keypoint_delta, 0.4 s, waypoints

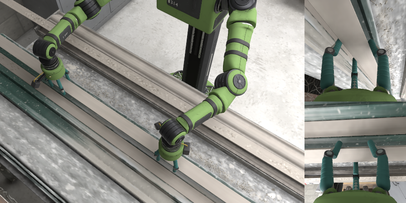R -401 1043 737, 0 100 0, -99 0 11, 71. L 53 1043 400, 0 100 -1, 60 0 80, 71. Camera 1123, -1 85 53, 100 1 0

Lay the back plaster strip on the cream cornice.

R606490643495499500506499499 L606487643496499496505500508
